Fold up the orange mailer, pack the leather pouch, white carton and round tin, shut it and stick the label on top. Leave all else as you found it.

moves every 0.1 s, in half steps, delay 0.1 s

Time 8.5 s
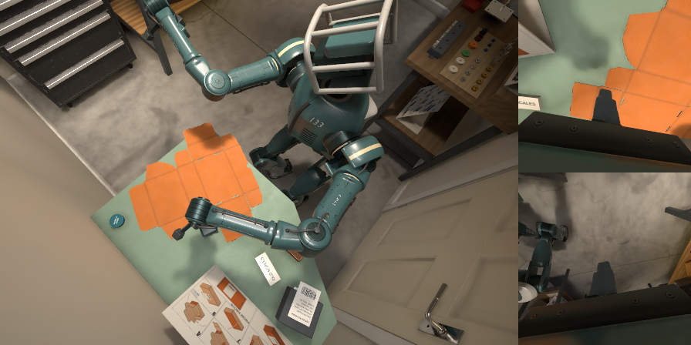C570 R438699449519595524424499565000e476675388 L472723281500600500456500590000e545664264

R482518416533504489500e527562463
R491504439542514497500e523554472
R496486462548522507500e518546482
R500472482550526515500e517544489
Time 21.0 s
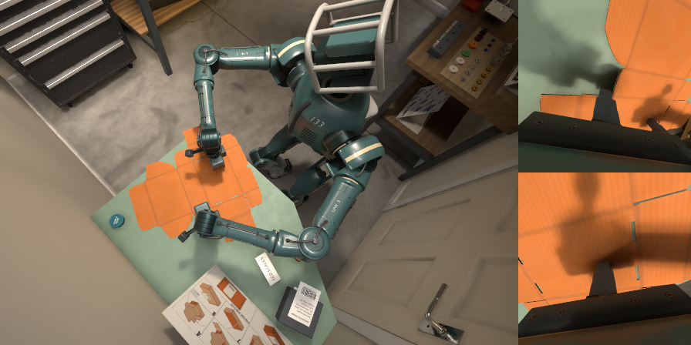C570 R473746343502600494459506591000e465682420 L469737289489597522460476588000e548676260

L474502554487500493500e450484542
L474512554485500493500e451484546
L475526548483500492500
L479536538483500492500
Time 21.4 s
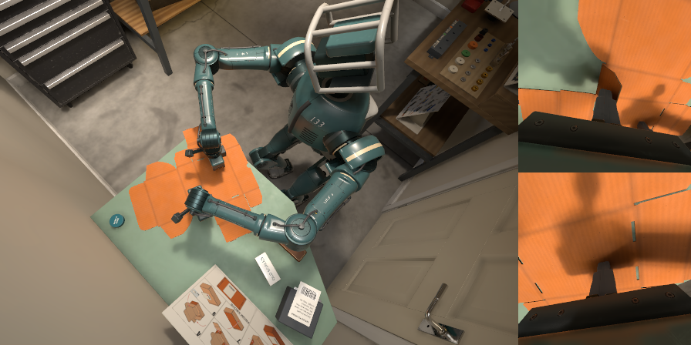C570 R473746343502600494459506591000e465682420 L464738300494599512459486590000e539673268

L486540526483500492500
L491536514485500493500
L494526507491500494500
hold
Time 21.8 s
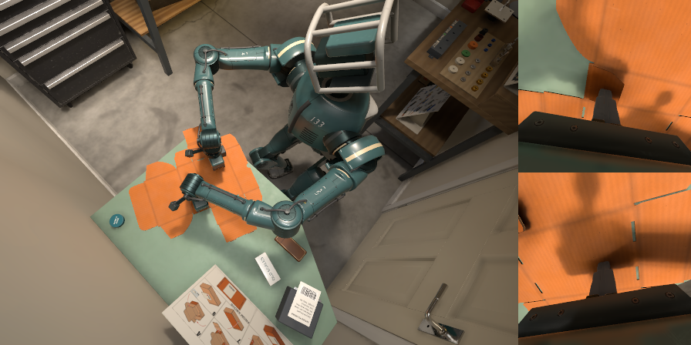C570 R473746343502600494459506591000e465682420 L462745306499600500459499591000e530674277

L499492494507500504500
L503472486515500507500
L508462473517500508500
L512464466517500508500
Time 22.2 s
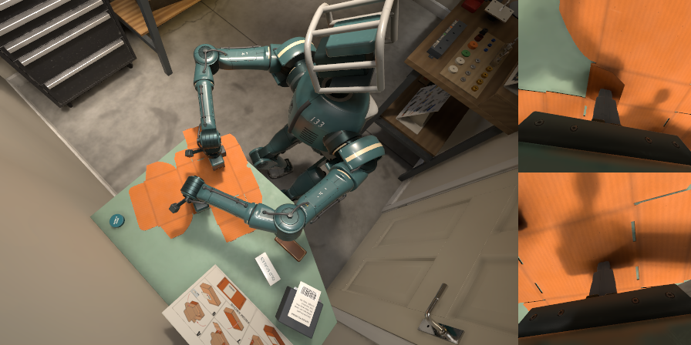C570 R473746343502600494459506591000e465682420 L462741304496600506459493591000e532674275

L518474455519500508500
L520484447517500506500e551498454
L520496449512500503500
L524502458504500501500
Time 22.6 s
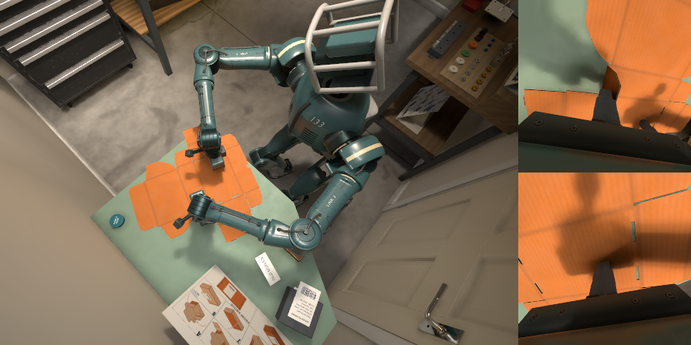C570 R473746343502600494459506591000e465682420 L466736295491598518460480589000e542673265

L553508481497500497500
L584508502491500496500
L601506515489500495500
L601506516491500496500e562480469
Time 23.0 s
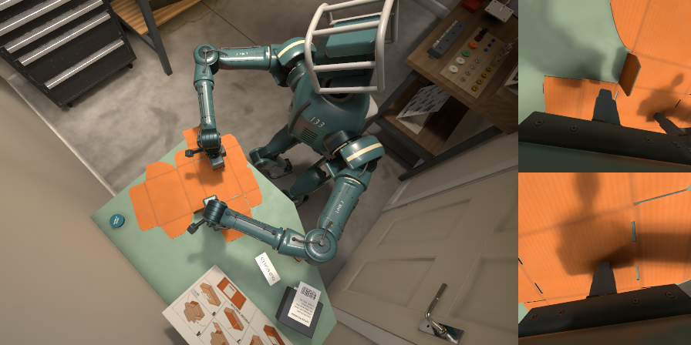C570 R473746343502600494459506591000e465682420 L480737292492599515460483590000e551672258

L603508517491500494500
L603508517489500493500
L603514517489500493500
L599522516489500493500
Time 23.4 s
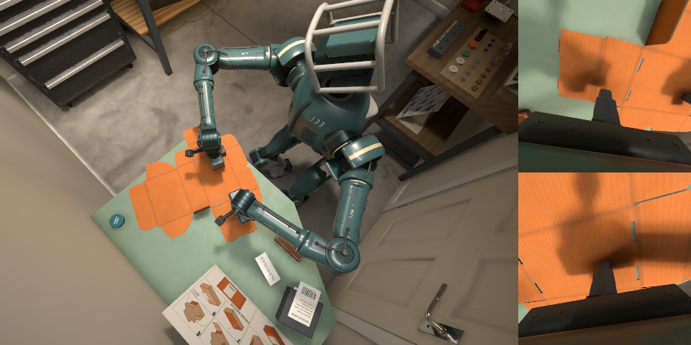C570 R473746343502600494459506591000e465682420 L501738296495600507459491591000e564669252

L587532513490500492500e533498491
L567538511491500494500
L537542510495500495500
L513540507
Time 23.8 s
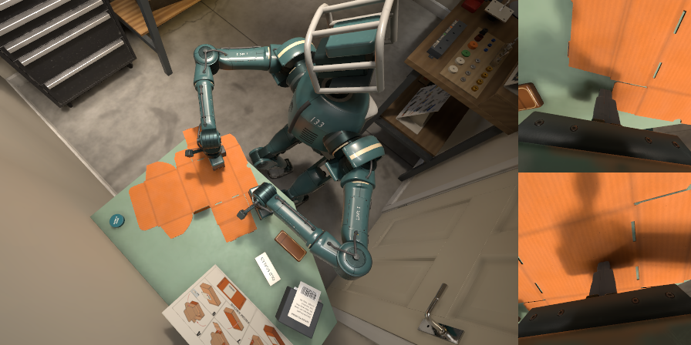C570 R473746343502600494459506591000e465682420 L518744299499600500459499591000e572670250

L499528504
L498512502500500500500
hold
hold
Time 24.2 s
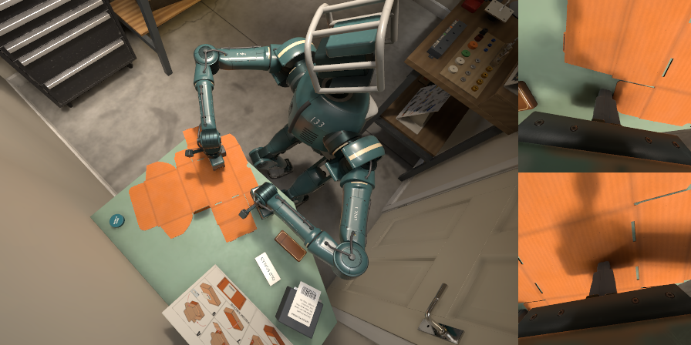C570 R473746343502600494459506591000e465682420 L519748300499600499459500591000e571672250

L493504513
L491502523
L489500520511500505500
L493498513524502510500
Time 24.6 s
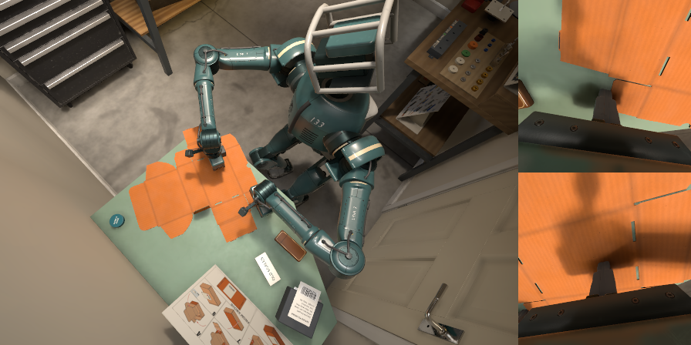C570 R473746343502600495459506591000e465682420 L519748302500600499459501591000e569671251

L492492508531502515500
R500528498498500498500 L492486508531500515500
L492478510526500512500
L489472514517502508500
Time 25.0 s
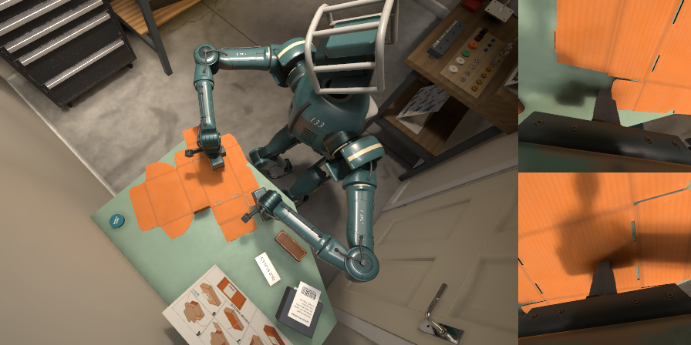C570 R473746343502600494459506591000e465682421 L519746302491598518459480589000e579675248

L487468520509502504500
L484468525
L480472534
L478480544e459480509
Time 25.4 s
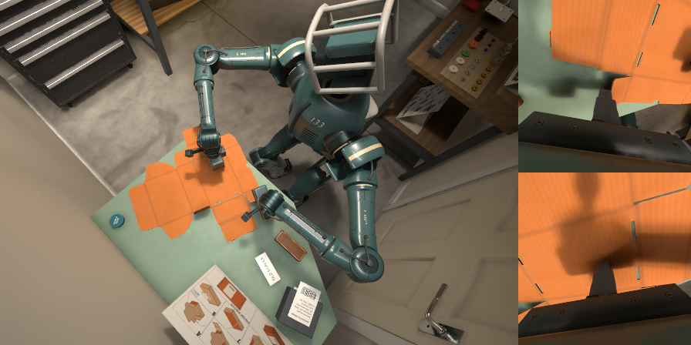C570 R473746343502600494459506591000e465682421 L517739305490597522460476588000e582674247

L474490554498500500500
L472492551491500496500
L472500553487500493500
L472510553485500493500
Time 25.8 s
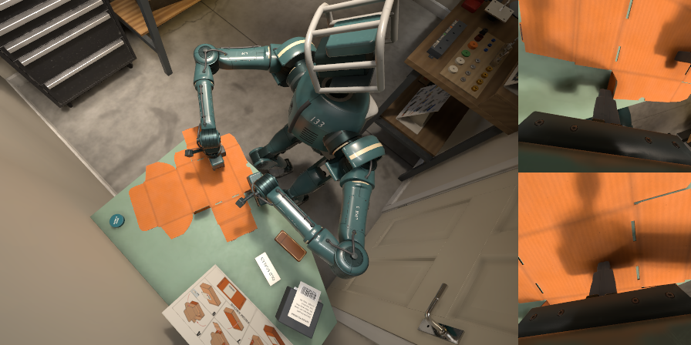C570 R473746343502600494459506591000e465682421 L512736316491598518460480589000e570669251

L475526548483500492500
L481536539483500492500
L486540526483500492500e432496546
L490536516485500493500
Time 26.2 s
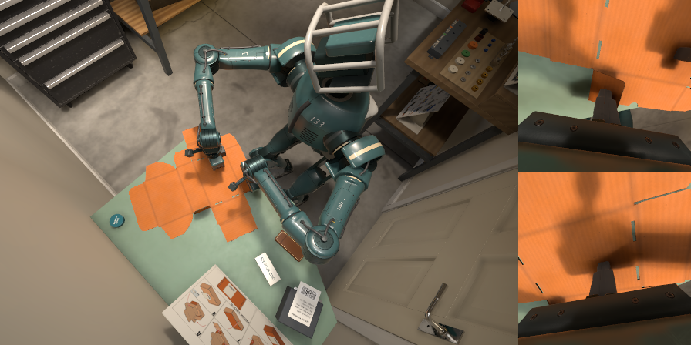C570 R473746343502600494459506591000e465682421 L508742326497600504459495591000e548667262

L494524507491500496500
hold
L499492494508500502500
L503474486515500505500
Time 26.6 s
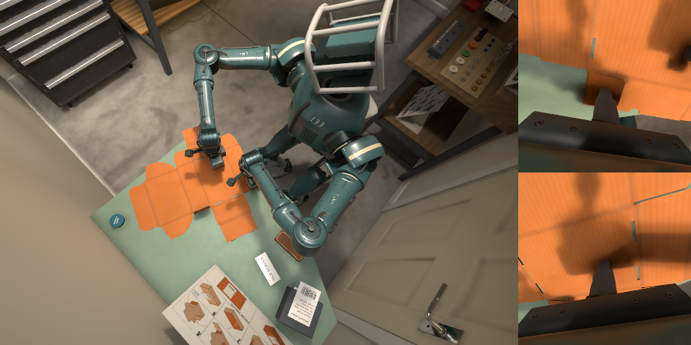C570 R473746343502600494459506591000e465682421 L507745327499600500459500591000e544667265

L508462473517500508500
L514462464517500508500
L518472455517500508500
L522484449517500506500
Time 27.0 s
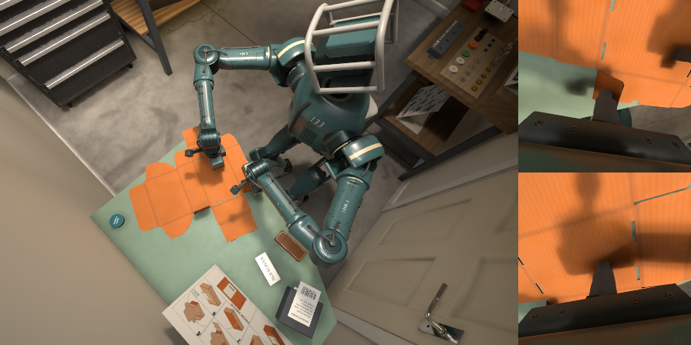C570 R473746343502600494459506591000e465682421 L510737320493599514460485590000e560667255

L520496449511500505500
L516502448504500501500
L502506429495500497500e544502487
L487508403489500493500e535498491
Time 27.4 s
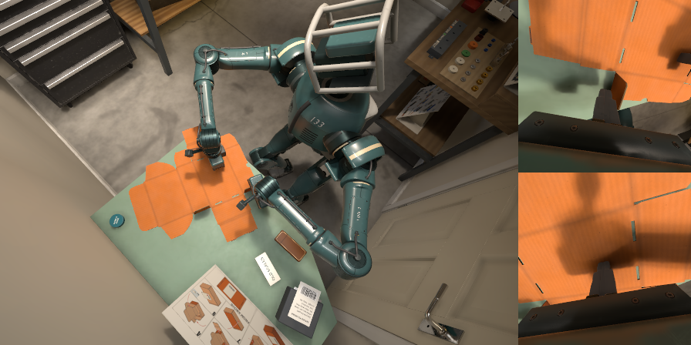C570 R473746343502600494459506591000e465682421 L514736308491598518460480589000e574670249

L480508387487500493500e528500494
L478508387485500493500
L478512388485500493500
L477520394485500493500
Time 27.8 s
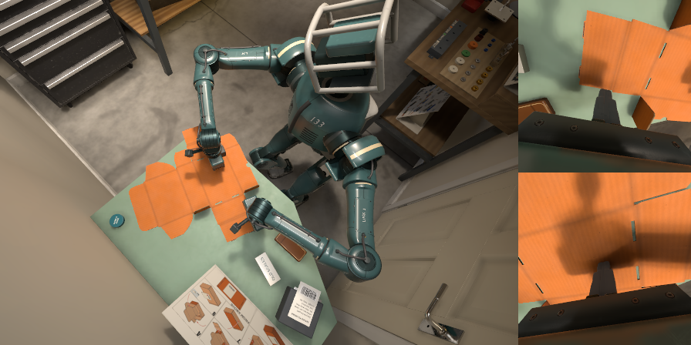C570 R473746343502600494459506591000e465682421 L510737288495599510460489591000e578670248

L474530408487500495500
L475540429487500495500
L482546461
L488544489
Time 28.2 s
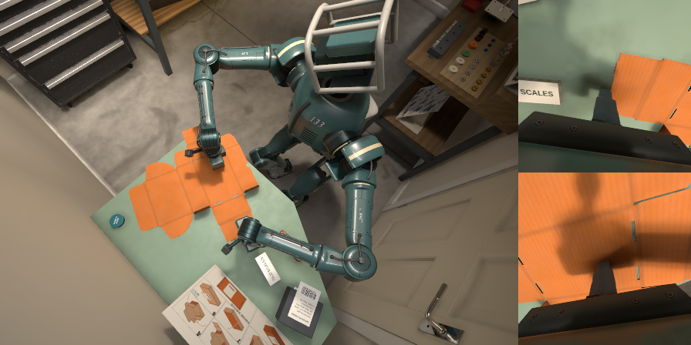C570 R473746343502600494459506591000e465682421 L506744271500600501459499591000e577672248

L494530501e487502503
Le496498501
hold
hold
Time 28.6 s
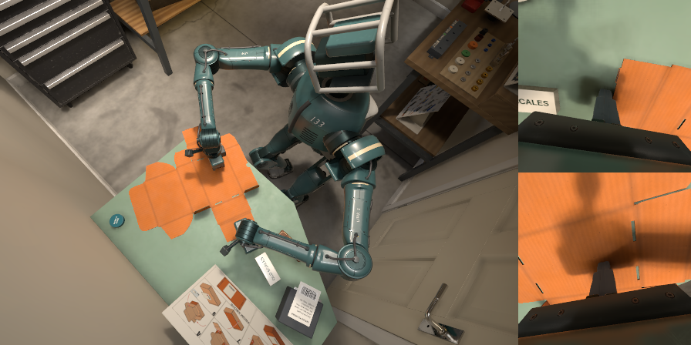C570 R473746343502600494459506591000e465682421 L505748270500600500459500591000e574673249

L493504511
L489502520
L489500520507500504500
L493496511515500505500
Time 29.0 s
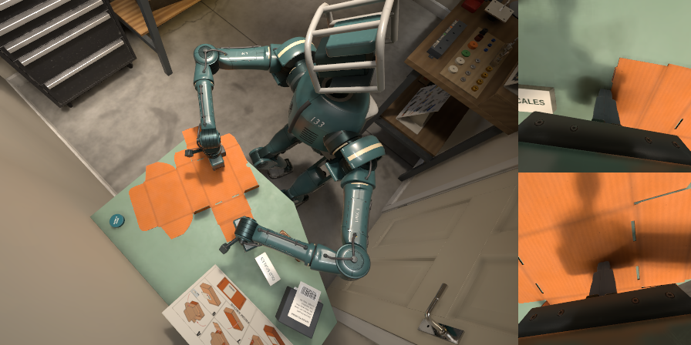C570 R473746343502600494459506591000e465682421 L505748272500600499459501591000e573673249

L493490511524500512500
L493484511528502512500
L491476512531502515500
L490470516533500516500
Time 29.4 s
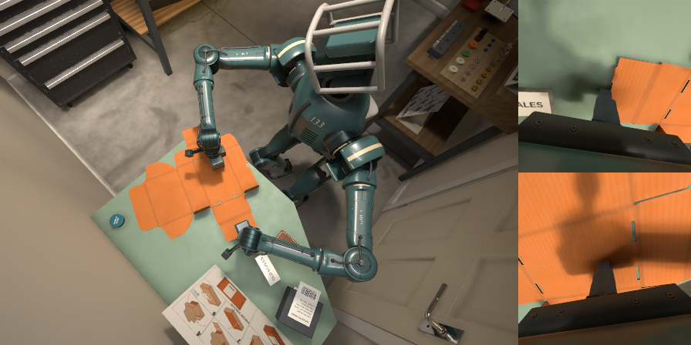C570 R473746343502600494459506591000e465682421 L504745272492598517460481590000e580676247

L489466522533500516500
L486468528533502516500
L482470535532502513500
L480472543530502513500
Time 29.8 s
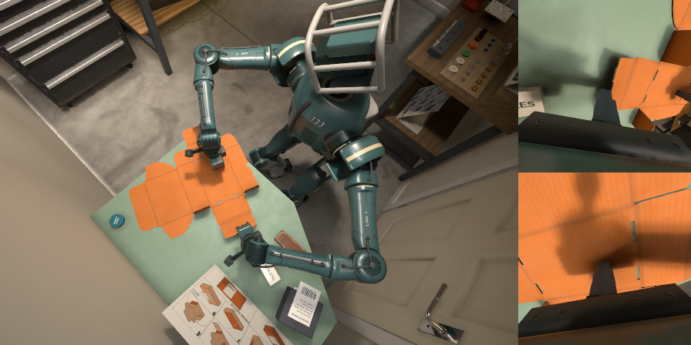C570 R473746343502600494459506591000e465682421 L503738275483592536462460584000e585677247

L476480550523502509500e494500501
L476492552515500505500e481498502
L479512549506500501500e475502503
L483530537498500498500e470502504
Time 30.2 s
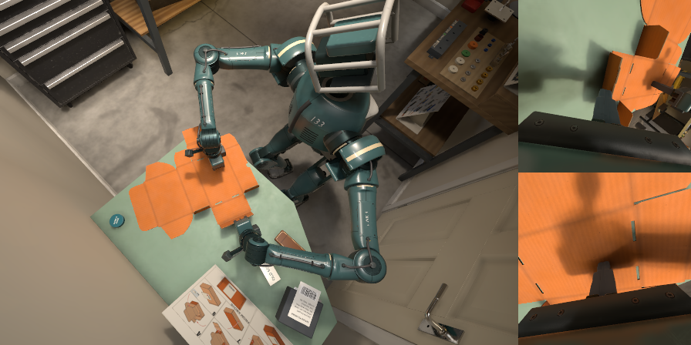C570 R473746343502600494459506591000e465682421 L499734284478585547465448578000e585677247

L490536518485500493500
L495544505472500488500
L499546496465500484500
L499544494465500484500
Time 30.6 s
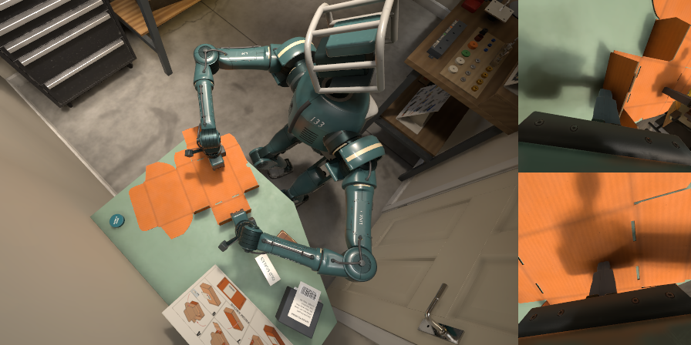C570 R473746343502600494459506591000e465682421 L498741287483592535462461584000e579677248

L499536496465500482500
L498528500465500482500
L494514507467500484500
L491506514472500488500e441476526
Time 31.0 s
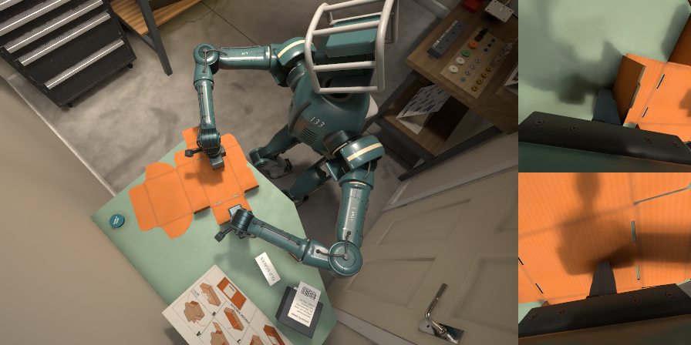C570 R473746343502600494459506591000e465682421 L498748287495599511459488590000e568674250

L491502514491500496500e473488512
L491500512513500507500e509504496
L491492512528502512500
L493484513532502513500
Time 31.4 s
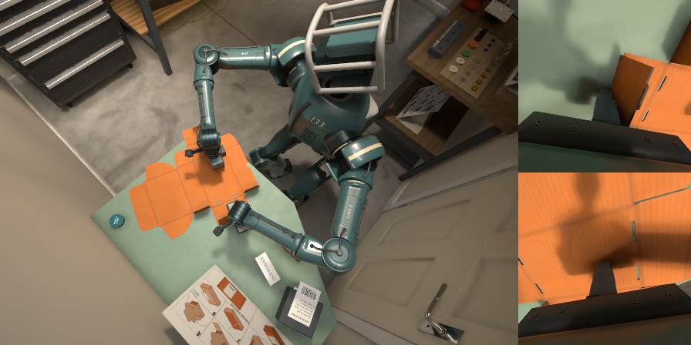C570 R473746343502600494459506591000e465682421 L498747288496600508459491591000e563671252

L491474514526502512500
L490468518519502508500
L486460528
L481456541
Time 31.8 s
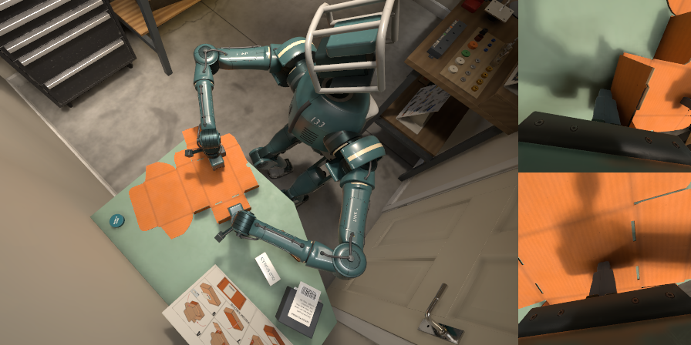C570 R473746343502600494459506591000e465682421 L497742289490597521460476588000e570673250

L472458561
L468470571
L484492533e479490510
L512514474498502498500
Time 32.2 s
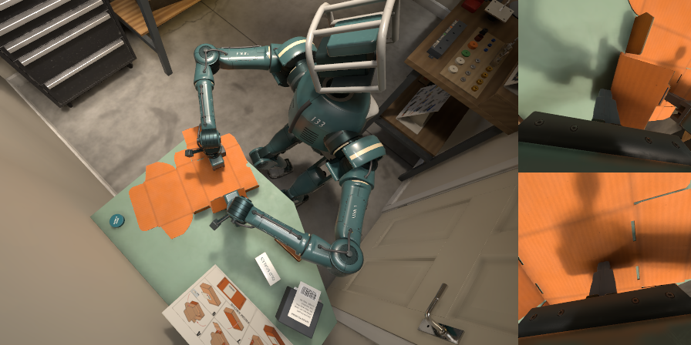C570 R473746343502600494459506591000e465682421 L493731298489597522460475588000e566669252

L529498427495500497500
R500526500 L534474420491500496500
R500506500 L523440442489500495500
R501484506 L510414474489500495500e509460506
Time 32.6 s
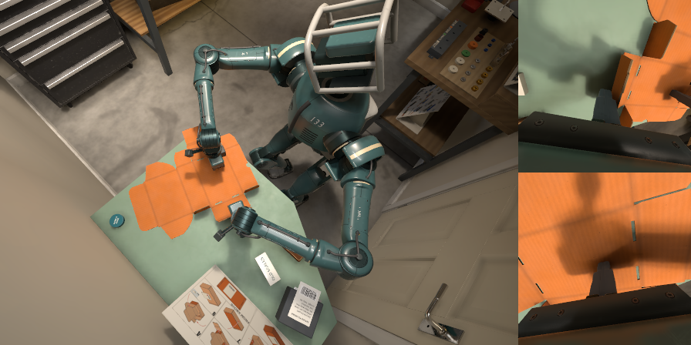C570 R473746343502600494459506591000e465682421 L499730285491598517460481590000e572669250

R504460538502500500500 L498416510491500494500e484454515
R506446575505500503500 L487438540491500494500e460458522
R508464600505500503500 L474470570491500496500e440466530
R512490609505500503500 L465494591491500496500e424470538
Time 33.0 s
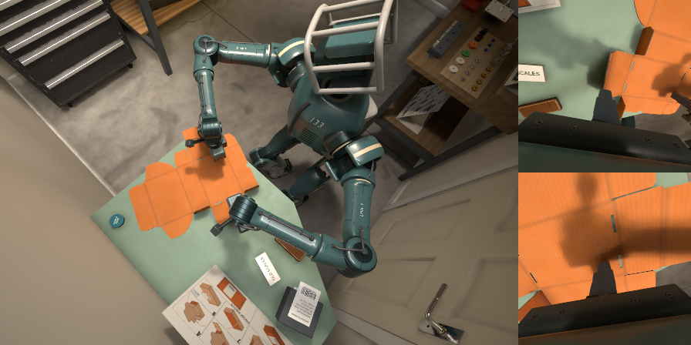C570 R474738353501600497459503591000e465678427 L497714289495599511459488591000e570661252

R514510612 L464522595493500496500
R514516610504498501500 L466542589
R515522600e527508590 L469564581
R514526585504500501500e528504578 L471574575
